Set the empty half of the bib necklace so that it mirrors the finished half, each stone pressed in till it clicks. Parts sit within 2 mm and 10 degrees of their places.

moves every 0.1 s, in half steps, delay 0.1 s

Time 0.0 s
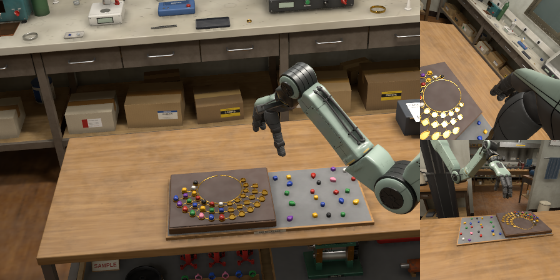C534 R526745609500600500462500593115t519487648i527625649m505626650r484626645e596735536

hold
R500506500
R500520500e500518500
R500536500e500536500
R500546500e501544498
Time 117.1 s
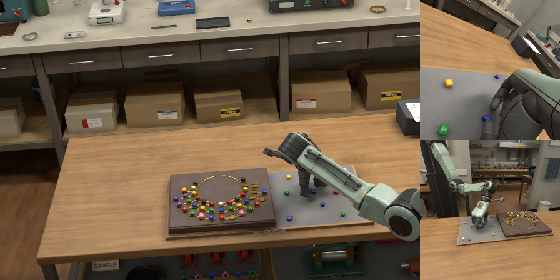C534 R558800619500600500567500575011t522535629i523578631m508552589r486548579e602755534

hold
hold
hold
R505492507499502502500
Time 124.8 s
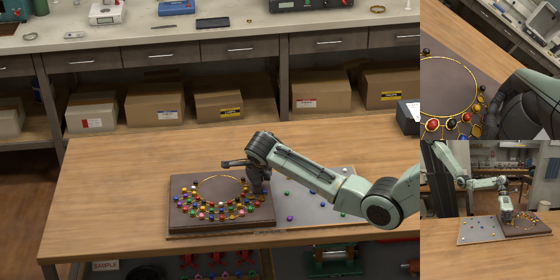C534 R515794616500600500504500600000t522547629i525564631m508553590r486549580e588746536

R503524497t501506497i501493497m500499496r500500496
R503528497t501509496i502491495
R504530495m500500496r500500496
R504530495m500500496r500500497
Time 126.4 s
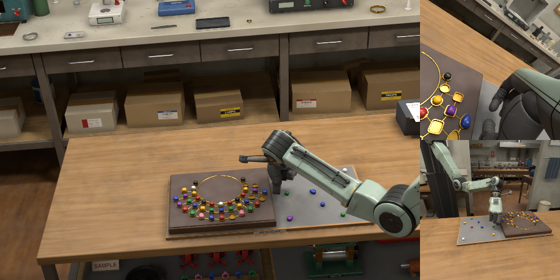C534 R534796619499600500525500597007t522538629i524575630m508552589r486548580e596751534

R526522503500508497500
R512518502501504498500
R503512503
hold
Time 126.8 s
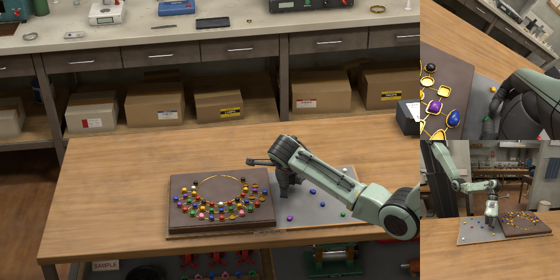C534 R539800619500600500530500595007t522537629i524575630m508552590r486548580e599753533

R500500500
hold
hold
R500506500
R500510500t500502500i500499500
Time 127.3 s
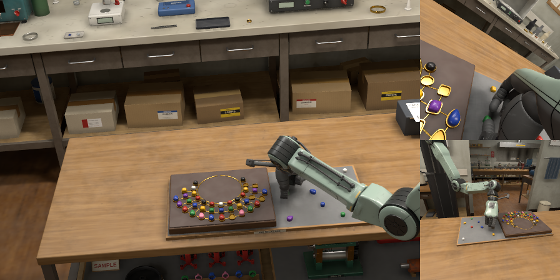C534 R539800619500600500530500595007t522537629i524575630m508552590r486548580e599753533

R500510500t500506500i500495500
R500508500t500505500
Ri501495500
Rt500503500i501495500
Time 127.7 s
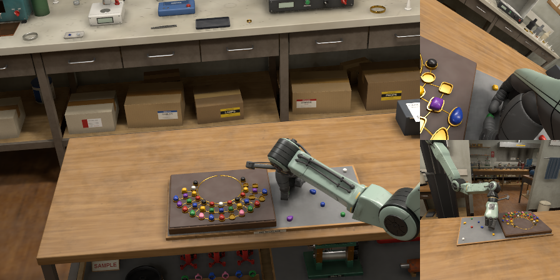C534 R539803619500600500530500595000t522542629i524571631m508552590r486548580e599753533

Ri501495500
Rt500499499i500499499
Rt500503497i500496497m500500498r500500498
R500500500t501507495i501493495m500499496r500500496
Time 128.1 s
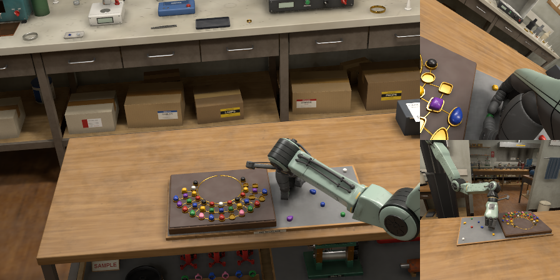C534 R539802619500600500530500595000t522542629i525568631m508552590r486548580e599753533

R497488500t501509495
R493476496500498500500t501510495i502491496m500500496r500500496
R476466491500492500500m500500496r500500497
R459460484500484500500m500500496r500500497
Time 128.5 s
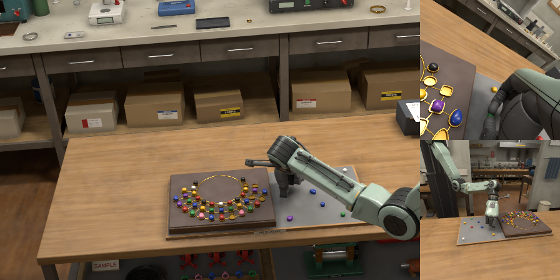C534 R537799619500600500529500596000t522542629i525568630m508552585r487549575e598753533

R438460477500476500500m500500496r500501497
R425464474498470499500
R426472473498470499500m500500496r500501497
R432480475499472502500
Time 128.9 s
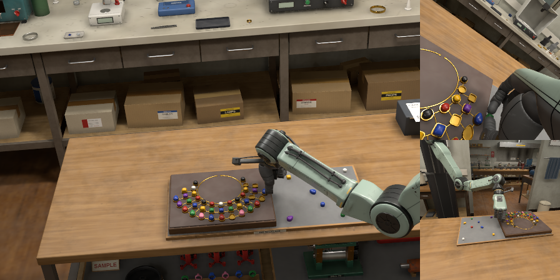C534 R523791614501600500510500599000t522542629i525568631m508552580r486549571e593750533

R449498481500478503500m500501497r500501497
R462510486502484501500
R478520492500490500500
R493520496m500501499r500501499
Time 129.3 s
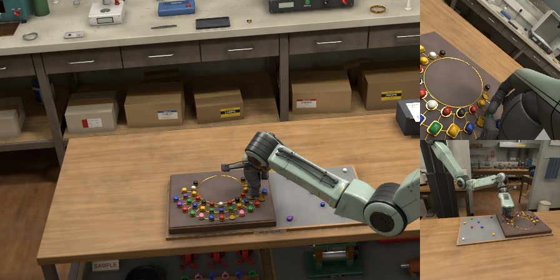C534 R513791610501600500495500600000t522542629i525568631m508553577r486551568e589748532

R500514500
hold
hold
hold
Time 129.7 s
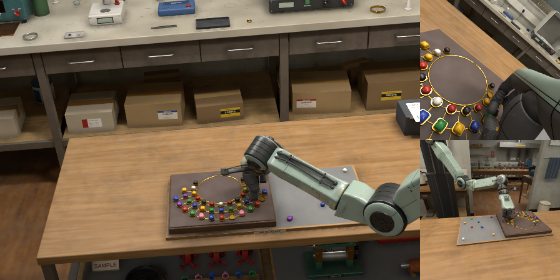C534 R512793610500600500494500600000t522542629i525568631m508554576r486551568e589748532

R501500498500502500500
R501502498
R501506498500502500500
R500510500t501507497i500493497
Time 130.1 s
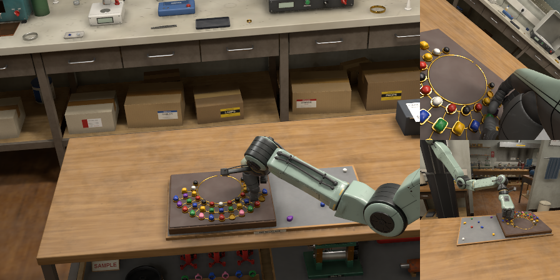C534 R513794609500600500495500600000t522542629i525568631m508554576r486551568e589748532

Rt500503499i500498499
Rt500499500i500501500
hold
Rt500498500i500501500
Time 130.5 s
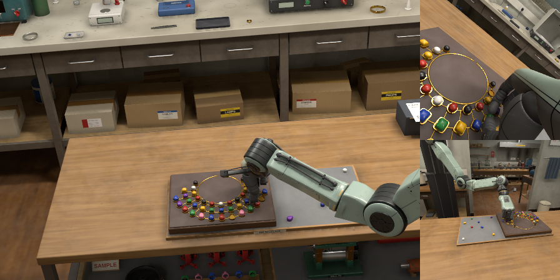C534 R513795610500600500496500600001t522542629i525568631m508554576r486551568e589748532

Rt500498500i500504500m500499504r500499503
Rt500499500m500499508r500498507
Ri499503500m500498509r500497508
Rm500500507r500498508
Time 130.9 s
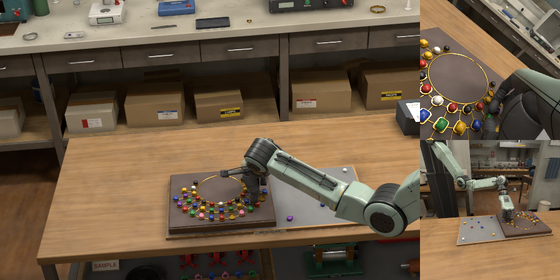C534 R513795610500600500496500600004t522540629i525572631m508553582r487550572e589748532

R500492500m500500506r500499505
R500486500t500503500i500498500r500500504
R501488498t500506500i501495500
R503494500t500505500i501495500
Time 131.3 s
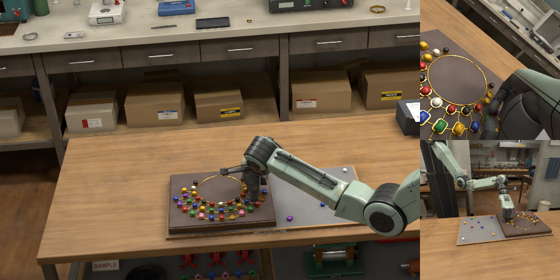C534 R513793610500600500496500600002t522541629i524572631m508552589r487548579e589748532

R503500500t500504500i501495500
R503502500t500503500i500495500
R503504500t500503500i500495500
R502506501t500504500
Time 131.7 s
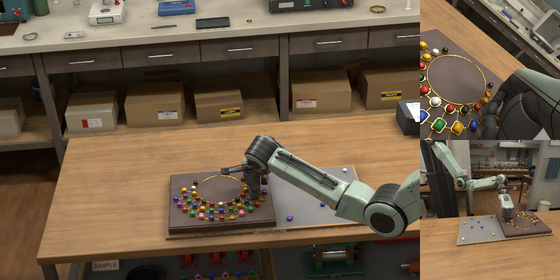C534 R513793609500600500496500600000t522546629i525565631m508552589r487548580e589748532

R500510500t500500499i500499499
R501512498t501503498i501496498m500500499r500500499
R501518498t501506497i501493497m500500497r500500497
R501522498t502509496i502490496m500500496r500500496
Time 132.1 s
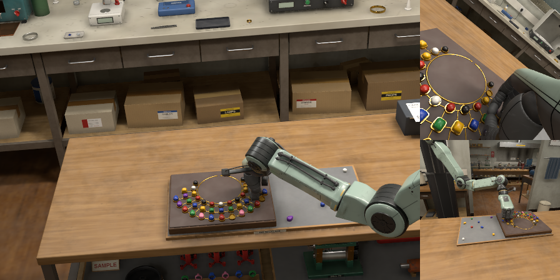C534 R513794610500600500496500600000t522547628i525564630m508552589r486548579e590749532

R503528497t501509496m500500496
R503530497m500500496r500500497
R501530496498500499500m500500496r500500497
R501530496m500500496r500500497
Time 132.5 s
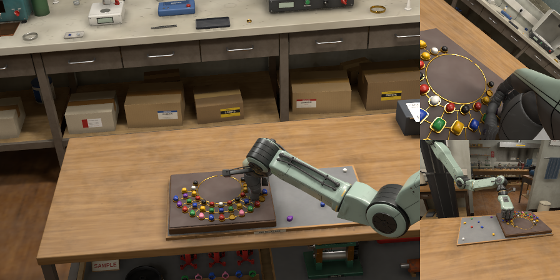C534 R513795610499600501496499600000t523548627i526562629m508552583r487548575e590749532

Rm500500496r500501497
Rm500500496r500501497
R502526494t501508497i501492497
R508508491498496496500t500504499i500497499m500500501r500499501
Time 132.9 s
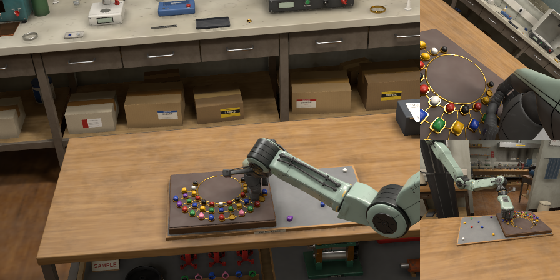C534 R513795610498600501496499600000t523548627i527562629m508553578r486549571e590749532

R517488483498492496500t499495501i498506501m500500507r500499506
R531486472498486499500t499489502i497512501m500500511r500499507
R545492465500478500500t500488502i498513501m500500509r500500507
R557506456500472500500t500492501i498509501
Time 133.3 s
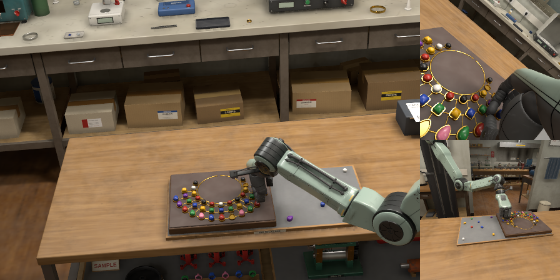C534 R518793605500600500488500599000t522542629i525570630m508552586r487548577e594753529

R561514455500470500500
R557518456498472499500
R550518461498474499500
R541518469500478500500
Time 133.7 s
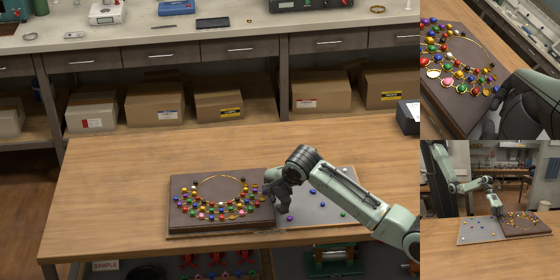C534 R531796596500600500466500594008t522537629i524576631m508552589r487548580e610762520

R533518476500484500500
R520518483498490499500
R509518492
R503512497
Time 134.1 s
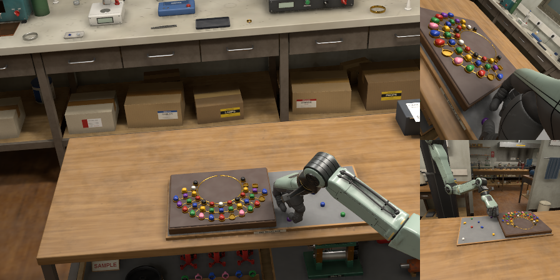C534 R537799591500600500456500590009t522537629i524576631m508552589r487548580e619766515

hold
R500500500
hold
hold
R500506500
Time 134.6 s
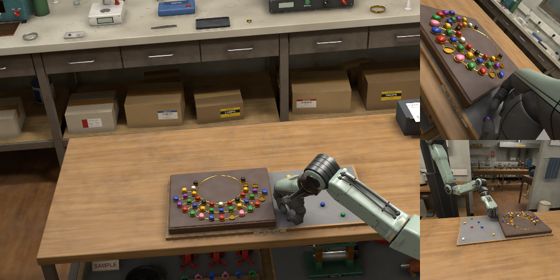C534 R537800591500600500456500590009t522537629i524576631m508552589r487548580e620766514

R500510500t500503500i500498500
R500510500t500506500i501495500
R500508500
Ri501495500
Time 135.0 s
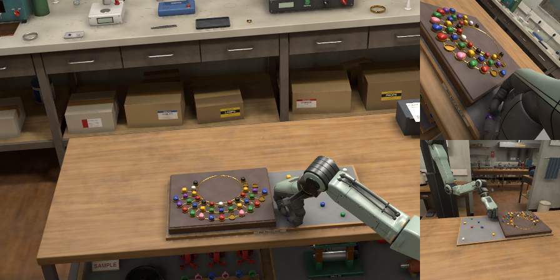C534 R537802591500600500457500590003t522540629i524573631m508552589r487548580e620766514

Ri500495500
Rt500502500i500495500
R500500500500498500500t500499499i500498499
Rt501504497i501496497m500500498r500500498
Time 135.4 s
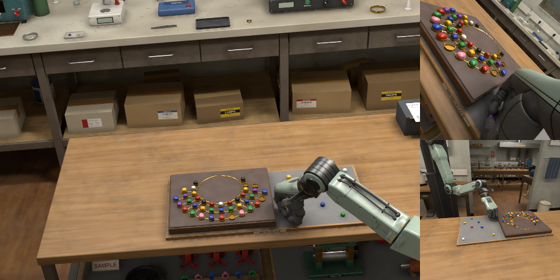C534 R537802591500600500456500590000t522542630i524570632m508552589r487548580e620766514

R502498501t501507495i502493495m500500496r500500496
R499486502500498500500t501509495i501493495
R495474506500492500500t501510496i502491496m500500496r500500496
R486468514500476500500m500500496r500500497
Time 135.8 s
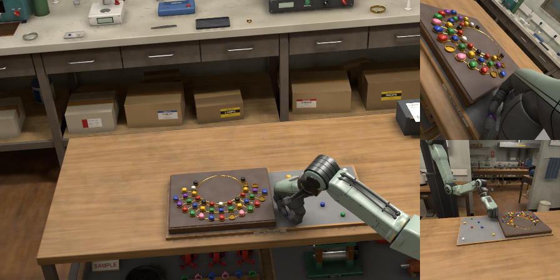C534 R537801591500600500454500589000t522541629i524569630m508552586r487548576e620766514

R475470521500460500500m500500496r500500497
R468476526500448500500m500500496r500501497
R463480532499442502500
R463482535499440502500t501509495m500500496r500501497
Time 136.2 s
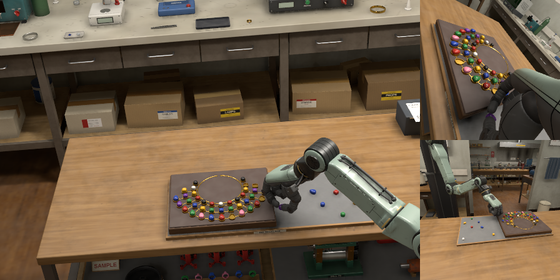C534 R531795596501600500428500570000t522542629i526569631m508552581r487549572e616764520

R463484535499438502500
R464488530499442502500m500501497r500501497
R467492527500448503500
R474496522502456501500
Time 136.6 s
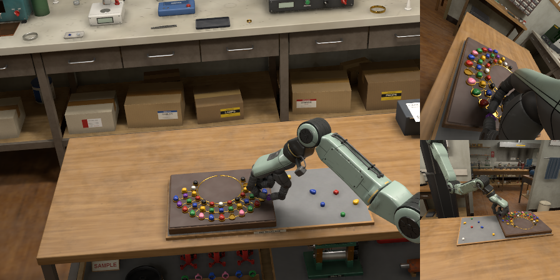C534 R523792603500600500405500531000t522542629i526569631m508553577r487550569e609757534

R480500517500466500500i501490494m500501499r500502499
R487506513499476502500
R492512506499486502500
R497510503
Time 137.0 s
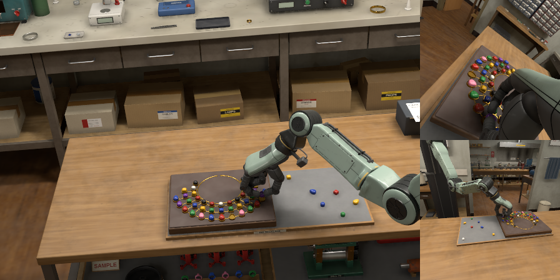C534 R519793606500600500400500508001t522542629i525569631m508554576r486552568e603751543

hold
hold
hold
hold
R503504500
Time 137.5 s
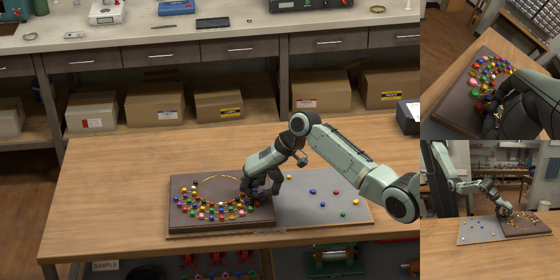C534 R519793606500600500400500507001t522542629i525569631m508554576r486552568e603750544

R503508500
R501508498t501507497i501493496
R500504500t500502499i500497499
Rt500499500i500501500
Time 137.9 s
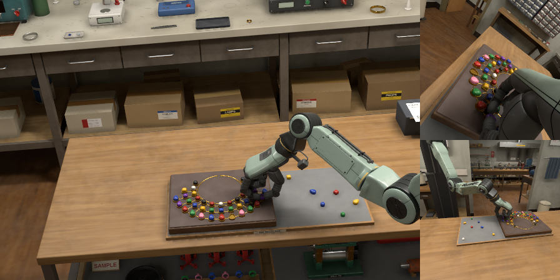C534 R519795606500600500400500507001t522542629i525569631m508554576r486552568e603750544

R500500500
Rt500498500i500502500
Rt500498500i499503500m500499503r500499503
Rt500499500m500499507r500498506
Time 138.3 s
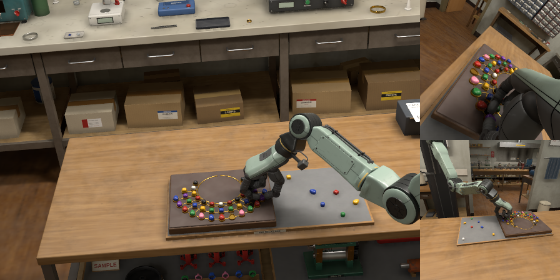C534 R519795606500600500400500507003t522540629i525571631m508554576r486552568e603750544

Rr500499506
R500498500m500500507r500499506
R500492500t500501500m499500507r500499506
R500486500t500503500i500497500m499499507r500498506
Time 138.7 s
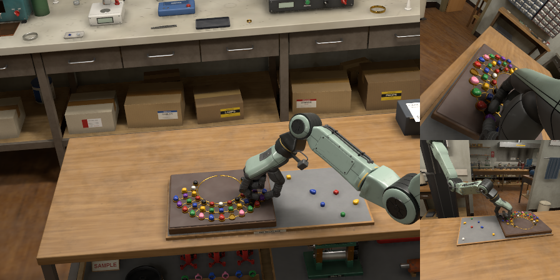C534 R519795606500600500400500507004t522540629i524573631m508553584r487550575e603750544

R499488504t500505500i500494500
R499494507t500505500m500500502
R499500507t500504500i501494500
R501502506t500503500i501494499
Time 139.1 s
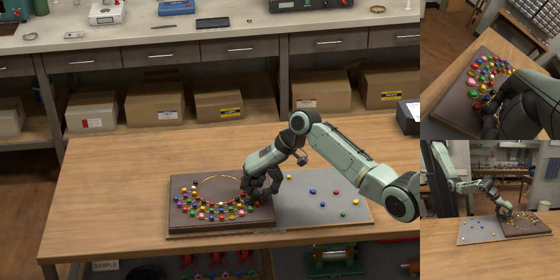C534 R519793607500600500400500507000t522545629i524568631m508552590r487549580e603750544

R500504503t500503500
R500506500t500504500
R501510498t500500499
R501512498t500502498i500496498m500500499r500500499
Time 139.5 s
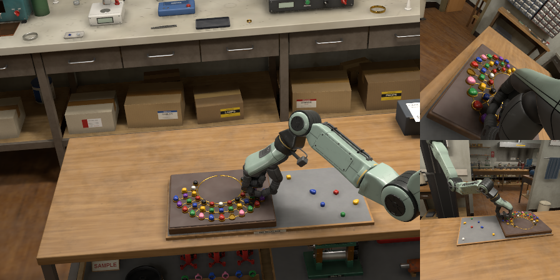C534 R519794608500600500400500507000t522547629i525563631m508552590r487549580e603749545

R501518498t501505497i501493497m500500496r500500496
R501522498t502509495i502491495
R504528498m500500496r500500496
R504530498t501509497m500500496r500500497
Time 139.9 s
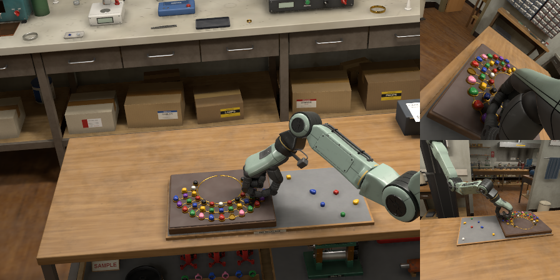C534 R519795608499600500400499507000t522547627i526561629m508553586r487549576e603750545

R503530497m500500496r500500497
Rm500500496r500500497
Rm500500496r500501497
Rm500500496r500501497
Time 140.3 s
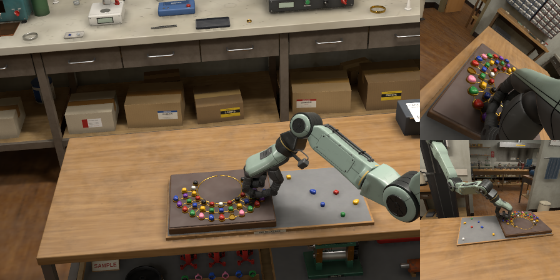C534 R519795608499600500400499507000t523547627i527561628m508553581r487549573e603750545

R504526498t501508498i500493498r500500497
R513508503t501504499i500497499m500500501r500499501
R528488510t500496501i498507502m500500507r500499506
R549486525t500489502i498513502r500499507
